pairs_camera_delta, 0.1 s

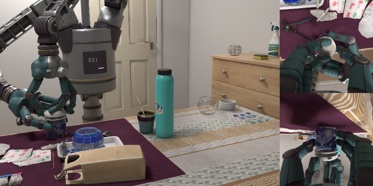R -370 128 1282, 85 46 -24, 37 -22 90, 76, tips 0 -55 232, 37 49 235, 0 50 235, -37 80 235. L -372 69 1266, 2 97 22, -97 7 -23, 89, tips 0 55 232, 37 7 219, 0 -62 235, -37 7 219. Camera 473, -2 -97 -23

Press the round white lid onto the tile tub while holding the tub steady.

R: position x=+0 y=+0 z=+0 rotation rx=-0.1 ry=+0.0 rz=+0.1 grip=-15 thumb thumb_x=+0 thumb_y=+11 thumb_z=-2 index index_x=+0 index_y=-9 index_z=-2 middle middle_x=+0 middle_y=-10 middle_z=-1 ring ring_x=+0 ring_y=+0 ring_z=+0 | L: position x=+0 y=+0 z=+0 rotation rx=+0.0 ry=-0.1 rz=+0.0 grip=-15 thumb thumb_x=+0 thumb_y=-1 thumb_z=+0 index index_x=+0 index_y=+0 index_z=+0 middle middle_x=+0 middle_y=+3 middle_z=+0 ring ring_x=+0 ring_y=+0 ring_z=+0
